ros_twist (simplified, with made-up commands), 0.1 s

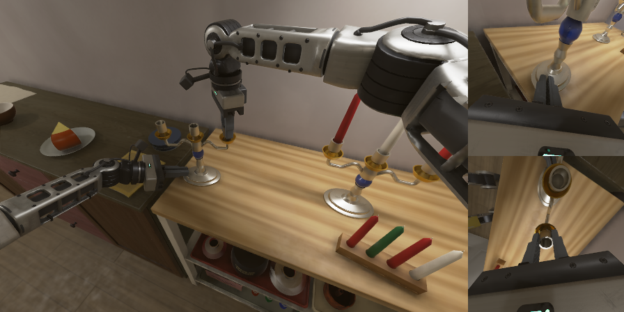R 539 -24 192, 0 0 -100, 97 23 0, 23. L 555 119 29, 31 -87 -39, -94 -34 0, 3. Base. Head -5 43. Camera 121 -7 484, 73 -6 -68, -8 -100 0

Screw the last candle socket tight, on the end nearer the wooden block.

right_twist: {linear: {x: 0.000, y: 0.000, z: 0.000}, angular: {x: 0.01, y: -0.01, z: -0.71}}
right_gripper: {position: 0.000}
left_twist: {linear: {x: 0.000, y: 0.000, z: 0.000}, angular: {x: 0.00, y: 0.00, z: 0.00}}
left_gripper: {position: 0.007}
cmd_vel: {linear: {x: 0.000, y: 0.000}, angular: {z: 0.00}}
head: {pan: 0.00, tilt: 0.00}
